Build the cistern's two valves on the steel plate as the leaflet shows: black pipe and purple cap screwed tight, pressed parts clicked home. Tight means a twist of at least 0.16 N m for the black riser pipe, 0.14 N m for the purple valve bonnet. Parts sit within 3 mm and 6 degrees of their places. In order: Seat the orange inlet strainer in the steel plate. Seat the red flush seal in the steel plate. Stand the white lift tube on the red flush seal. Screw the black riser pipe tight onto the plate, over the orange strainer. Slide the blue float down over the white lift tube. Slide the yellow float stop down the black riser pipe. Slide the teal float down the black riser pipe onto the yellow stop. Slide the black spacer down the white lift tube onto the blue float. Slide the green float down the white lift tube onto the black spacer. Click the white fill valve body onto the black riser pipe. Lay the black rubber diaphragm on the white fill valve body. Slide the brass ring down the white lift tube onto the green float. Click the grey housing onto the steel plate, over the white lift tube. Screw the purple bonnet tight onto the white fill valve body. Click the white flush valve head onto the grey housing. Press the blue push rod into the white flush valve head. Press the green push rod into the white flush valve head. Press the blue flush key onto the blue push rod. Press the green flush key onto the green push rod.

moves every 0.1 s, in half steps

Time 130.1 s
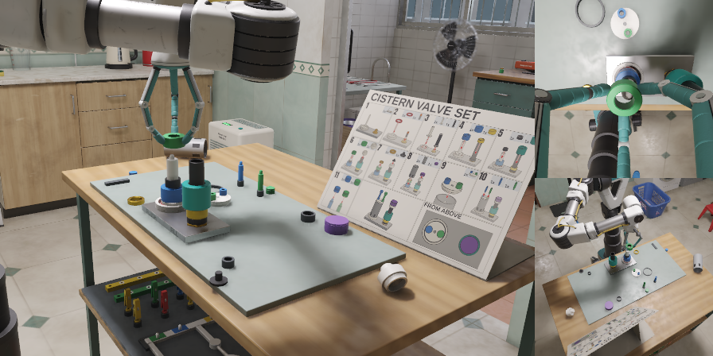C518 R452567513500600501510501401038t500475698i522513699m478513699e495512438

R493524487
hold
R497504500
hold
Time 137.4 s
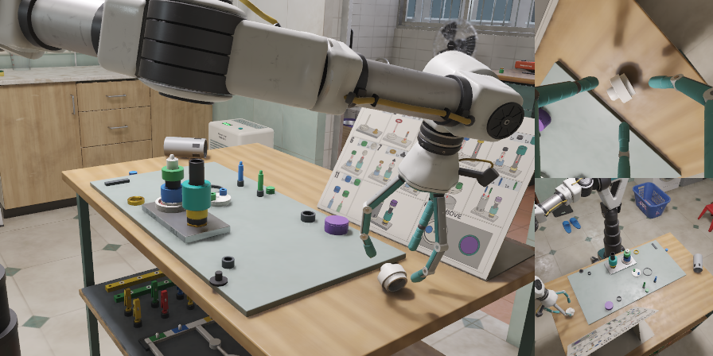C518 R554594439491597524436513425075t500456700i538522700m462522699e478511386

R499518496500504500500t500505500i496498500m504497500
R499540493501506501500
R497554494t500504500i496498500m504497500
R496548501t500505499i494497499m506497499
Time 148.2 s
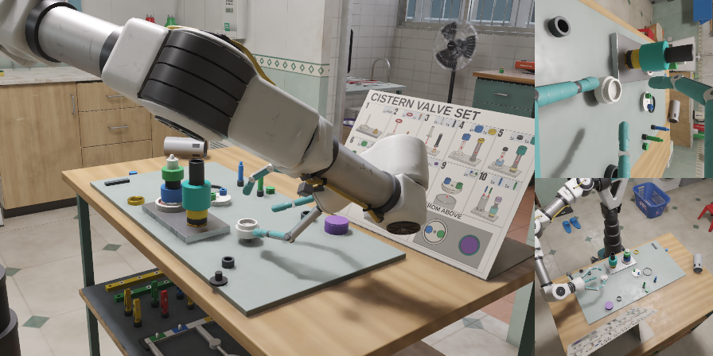C518 R498590475432552551504433574073t500457699i537521699m463522700e478519388

R474472519506442401500
R471474522500436404500
R470478523496432408500
R470480523490426413500
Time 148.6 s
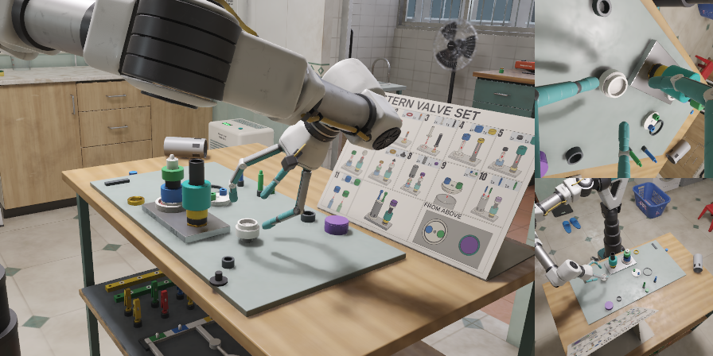C518 R495588477455583533445445563073t500457699i537521699m463522700e475510382

R471486525486422420500
R471494525478422427500
R474502522475430438500e530504543
R478508518476442451500e530506546
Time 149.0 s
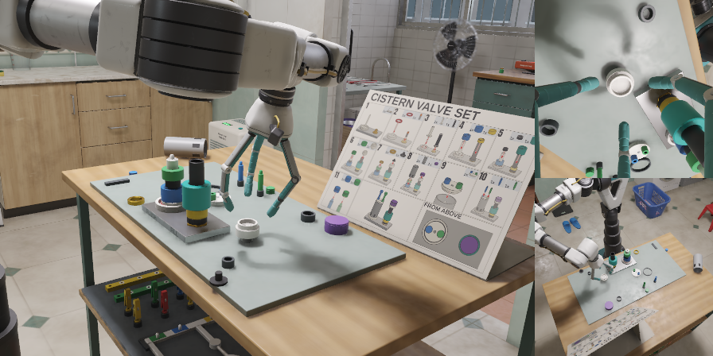C518 R493588480484598511408482534073t500457699i537521699m463522700e478510387

R484514512481458465500e523502536
R490520507488474478500e513506523
R493516504493486490500
hold
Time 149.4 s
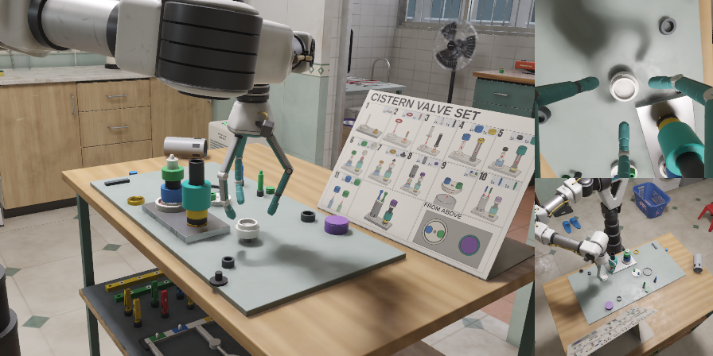C518 R492591480499600501401499516073t500457699i537521699m463522700e482511392

hold
R497498500
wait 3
R497498500
hold
R497500500
hold
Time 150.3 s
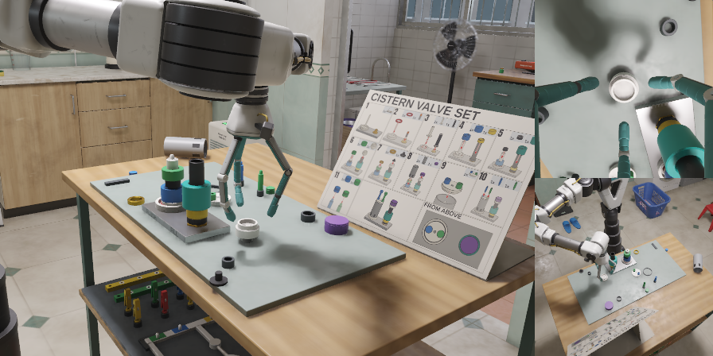C518 R492592480499600501401499515073t500457699i537521699m463522700e482511392

hold
hold
R499514499499500499500t500503500i498499500m502498500
R497530497t500505500i496498500m504497500
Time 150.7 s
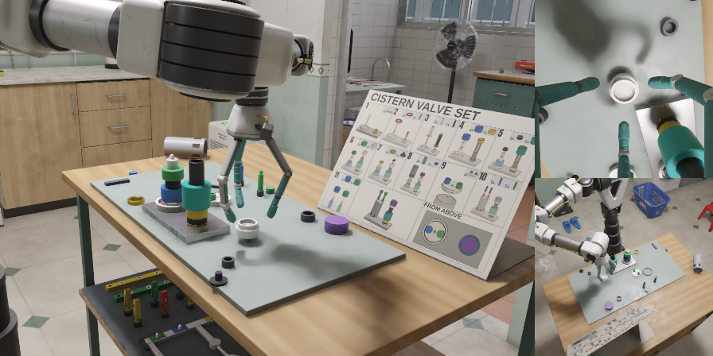C518 R492593480499600500401499516070t500459699i536521699m464521700e482511392

R497540497t500505500i496498500m504497500
R497538497t500505500i496498500m505498500
R497530500t500505500i496498500m505498500
R497520500t500505500i496498500m505497500
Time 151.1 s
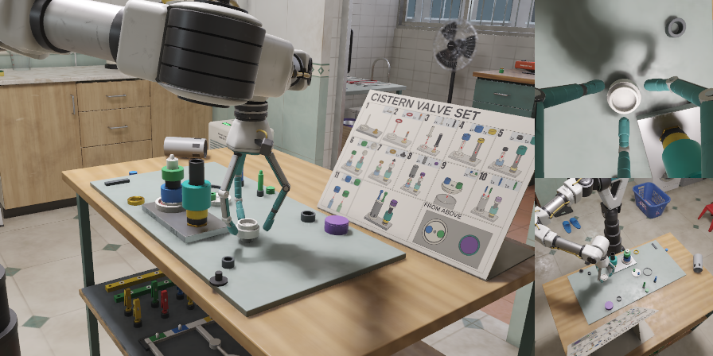C518 R492600480500600500401500516057t500466699i531518699m470518700e482513393

R497512500t500505500i496498500m505497500
Rt500505500i496498500m505497500
Rt500505500i496498500m505497500
Rt500505500i496497500m505497500
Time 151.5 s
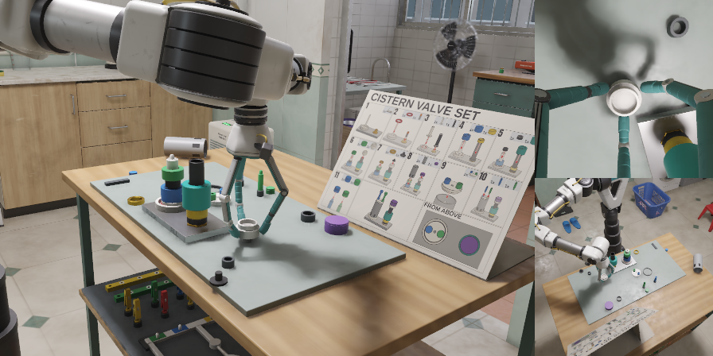C518 R492601480500600500401500516045t500472699i526515699m476514700e482513393

Rt500505500i496497500m501499500
Rt500499500i496497500
Rt500504499i495497499m507496498
R496496501500498497500t500511497i488493496m516491495
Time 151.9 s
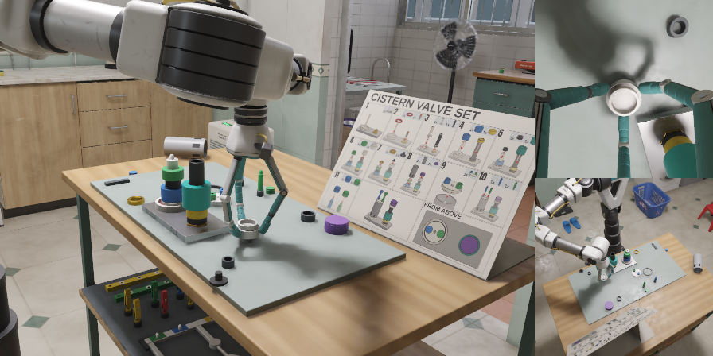C518 R492601480500600500401500516042t500473699i524514700m477514700e482513393

R497484503t500518495i481489493m523487492
R496466501i479489493m522487492
R494434503500490500500
R486400505500474500500
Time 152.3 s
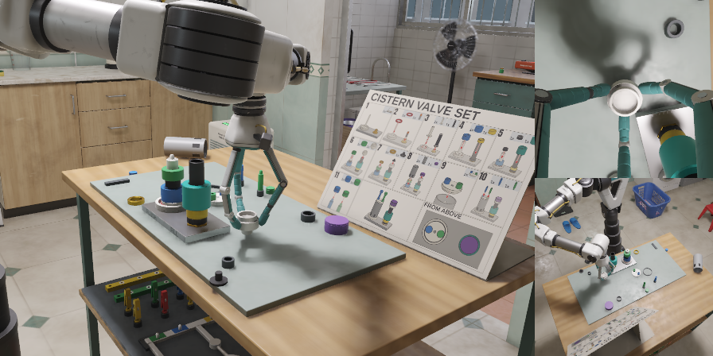C518 R492595480501600500401501513040t500475699i524514699m478513699e482512392

R474376511500452500500
R461370514500426500500
R451380518499408501500
R447396520499396501500
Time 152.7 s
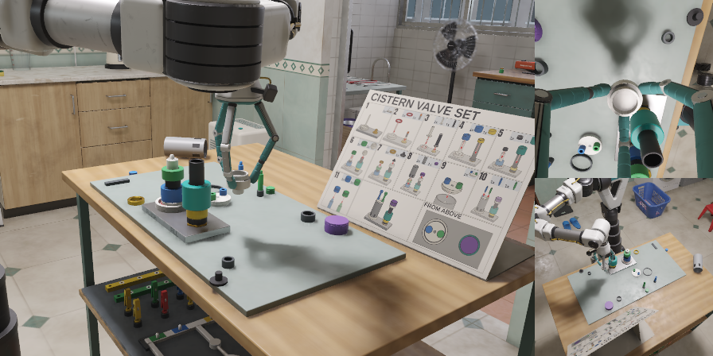C518 R486575482501600501404501473040t500475699i524514699m478513699e483509393

R444414522499392501500e514482520
R444428522500390500500
R444436522500388500500
R444444522500388500500
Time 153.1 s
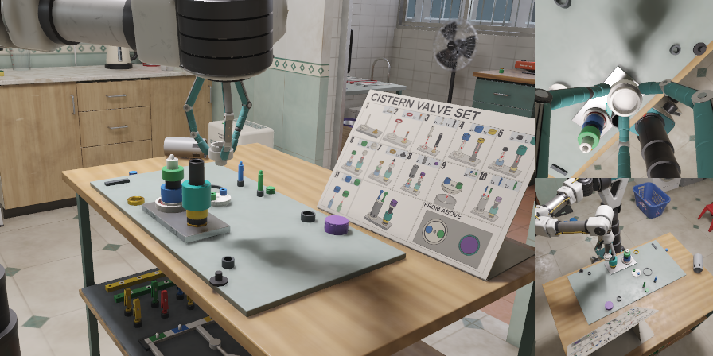C518 R478564486500600501438501422040t500475699i524514699m478513699e485506398

R446452521500390500500
R447464520500394500500
R451480518500404500500
R457500516500420500500
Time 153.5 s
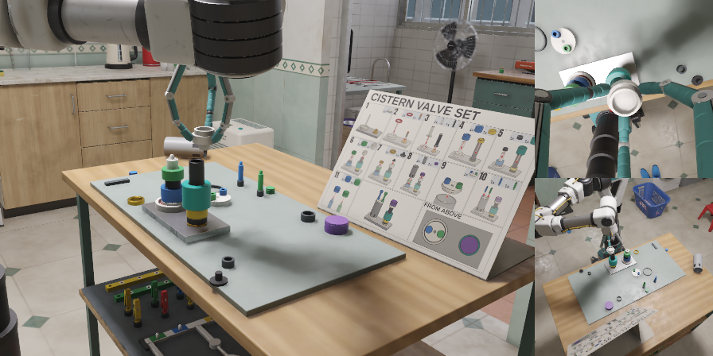C518 R470558489500600501491501400040t500475699i524514699m478513699e488506404

R468518513499442501500
R481526506500466500500
R489524502
R494514500
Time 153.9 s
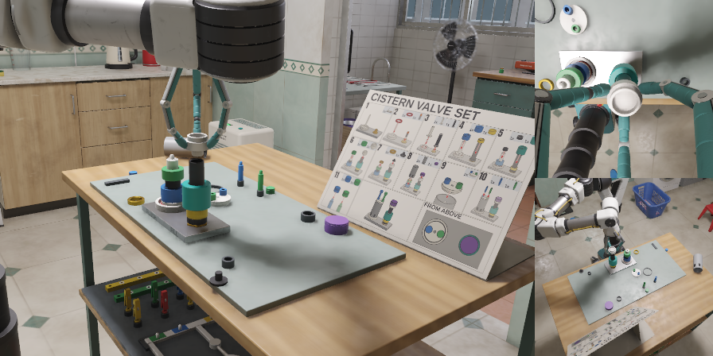C518 R467562490500600501511501401040t500475699i524514699m478513699e489508406

hold
hold
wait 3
R496502501
R496506501
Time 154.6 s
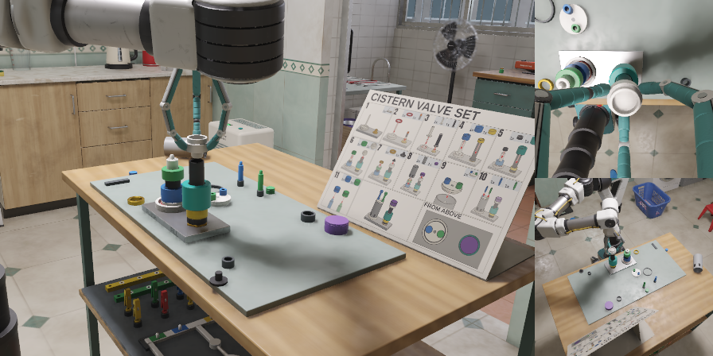C518 R467563490500600501511501401040t500475699i524514699m478513699e489508406

R496508501
R497510500
R497510500
R497510500
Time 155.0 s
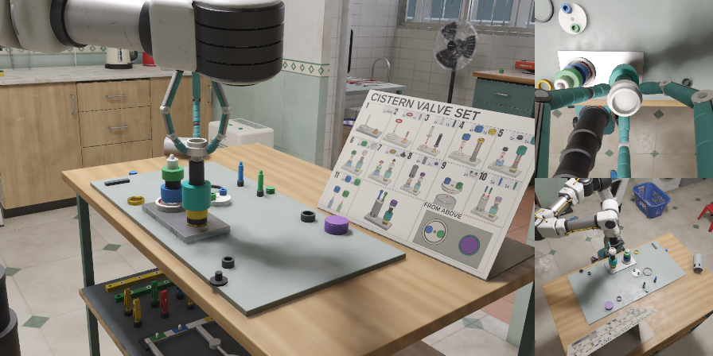C518 R467565490500600501511501401040t500475699i524514699m478513699e489509406

R497510500
R497510500e495496489
R497512500
R497496500
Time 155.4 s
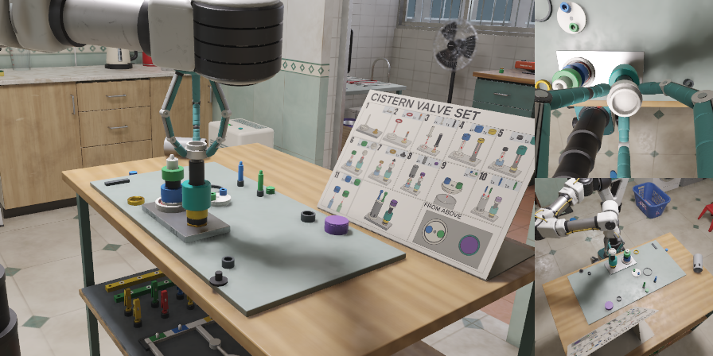C518 R467566490500600501511501401040t500475699i523514699m477513699e488508406

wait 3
Ri479489493m521487493
hold
R497496500t500521494i472485490m528483490
R497500500t500530490i462479483m539477483
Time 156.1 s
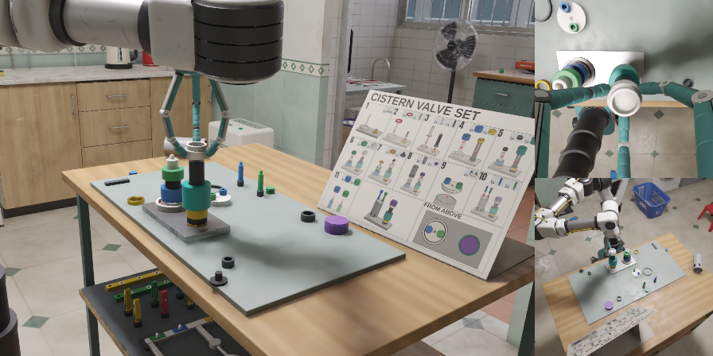C518 R467566490500600501511501401040t500475699i523514699m477513699e488508405

R497504500t500530489i461479482m540476482
R497508500
R497510500
R497514500
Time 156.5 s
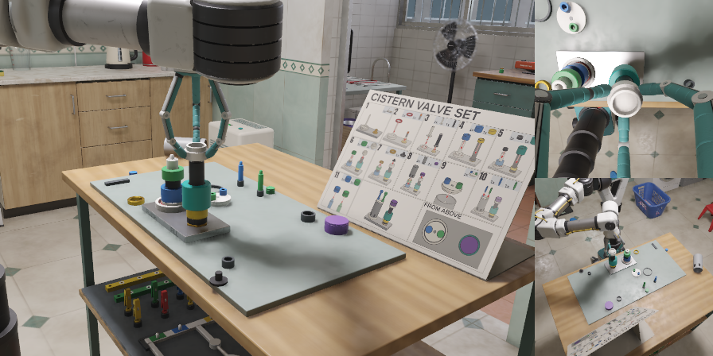C518 R467567490500600501511501401039t500476698i522515699m477513699e488508405

R497516500
R497518500
R499520499
R499522499
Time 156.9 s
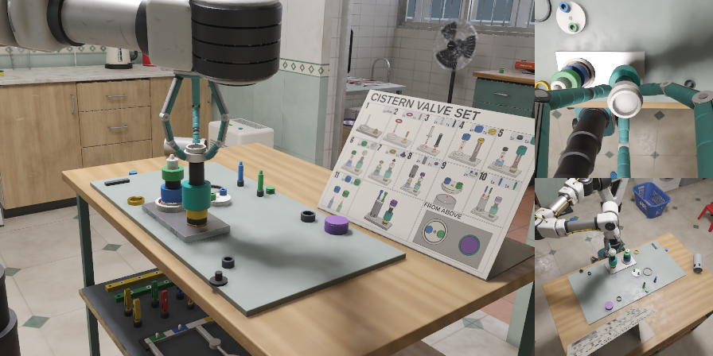C518 R467568490500600501511501401039t500476697i522515698m477513699e488509405

R499524499t500529490i463477484m540477482
R499526499
R499526499
R499528499
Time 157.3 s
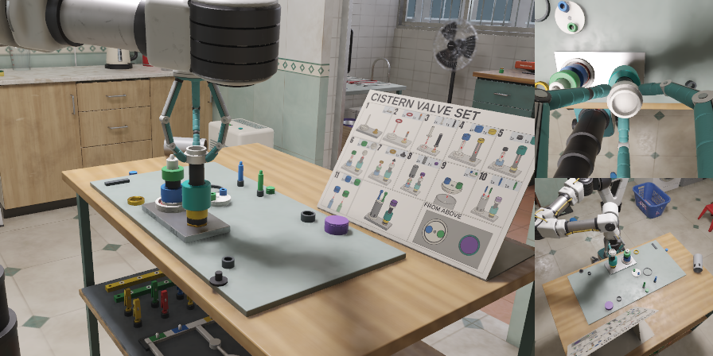C518 R467569490500600501511501401039t500476698i522514698m477513699e488509405

R499530499
R499532499
R500500500
hold
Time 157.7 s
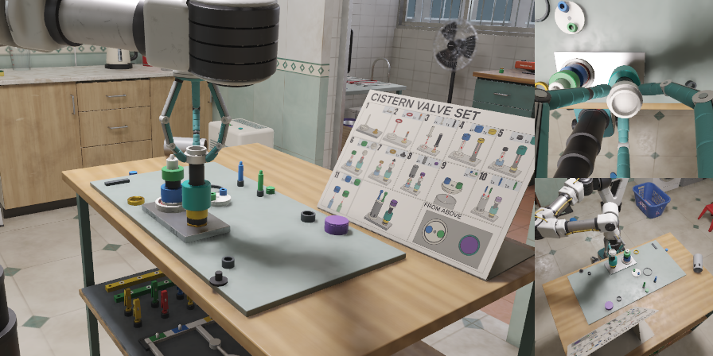C518 R467569490500600501511501401039t500476697i522514698m477512699e488509405

hold
hold
hold
hold
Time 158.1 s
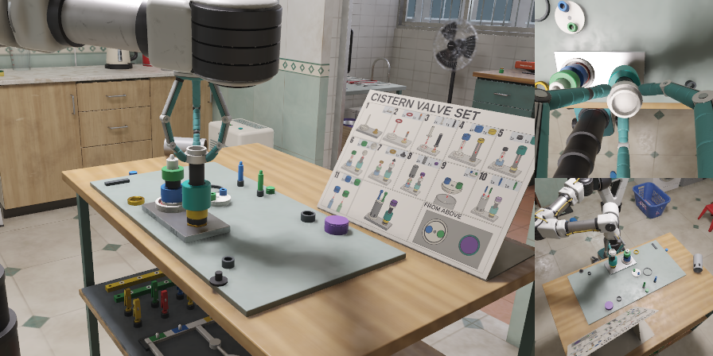C518 R467569491500600501511501401039t500476697i522514698m477513699e488509405

R497496497
R497490497
hold
hold
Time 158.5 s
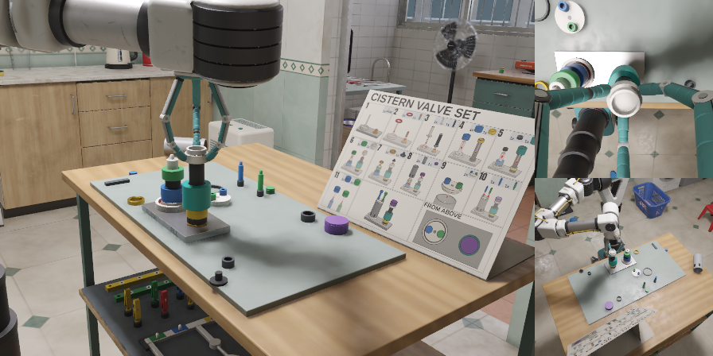C518 R467568490500600501511501401039t500475698i522514698m477512699e488509405

hold
Rt500515496i481488494m522488493
R499494499t500501500i499500500m500500501
Rt500499500i501500500m499500500
R497494500t500499500i501501500m499501500
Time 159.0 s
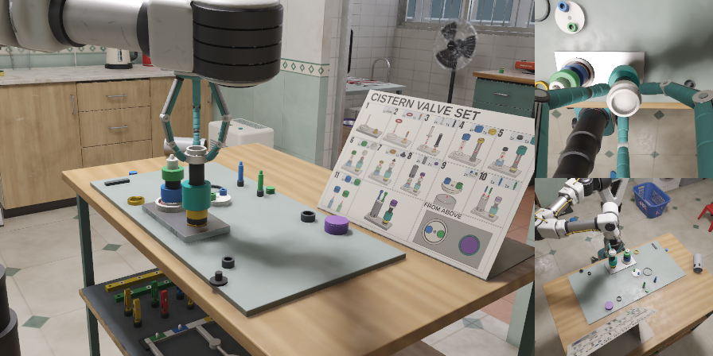C518 R467568490500600501511501401043t500473698i524515699m475513700e488509405

R497492500t500499499i501501499m499501499
R497488500t500499499i502501499m499501499
R497472500t500493500i506503500m495504499
R499454499t500492501i506503501m495504500
